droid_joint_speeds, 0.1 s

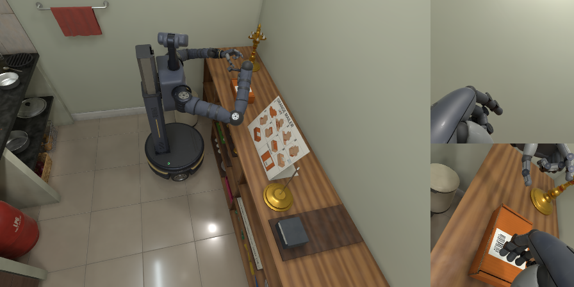R joints 88 37 -55 103 98 -96 -8, 473 -112 171, -1 -17 -98, 26 95 -17, 70, tips 15 5 124, 21 90 125, 4 89 125, -12 90 122, -27 89 109. L joints 40 54 -31 131 26 -25 87, 516 95 232, 41 -86 -29, -71 -11 -69, 46, tips 15 -5 125, 15 -89 126, 6 -43 74, -10 -40 66, -22 -39 60. Torso joints 469. Base. Camera -72 -1253 1186, 21 56 -80, 96 -25 7

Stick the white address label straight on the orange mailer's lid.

[0.09, 0.30, 0.22, 0.09, 0.29, -0.23, -0.06, 0.27, 0.000, 0.000, 0.000, 0.000, 0.000, 0.000, 0.000, 0.000, 0.000, 0.000, 0.000, 0.000, 0.000, 0.000, 0.000, 0.02, -0.01, -0.02, -0.01, 0.00, -0.01, -0.01, 0.52, 0.000, 0.000, 0.000, 0.000, 0.000, 0.000, 0.000, 0.000, 0.000, 0.000, 0.000, 0.000, 0.000, 0.000, 0.000, 0.000, 0.000, 0.000, 0.00]
